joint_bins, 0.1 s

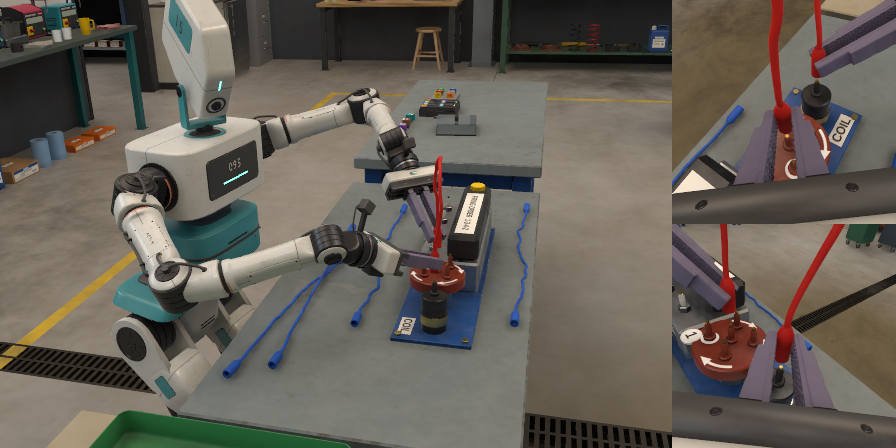R joints 69 37 -58 78 -79 43 -34, 678 -67 171, 50 78 -38, 84 -54 1, 17. L joints 108 36 -104 94 -97 36 26, 643 43 181, 61 -51 -61, -64 -77 0, 17. Torso joints 257. Base. Camera 1158 -1350 826, -44 81 -38, 88 47 -4

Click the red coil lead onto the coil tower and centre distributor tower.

126 128 129 128 129 126 125 0 126 128 127 129 123 126 131 1 128 128 128 128
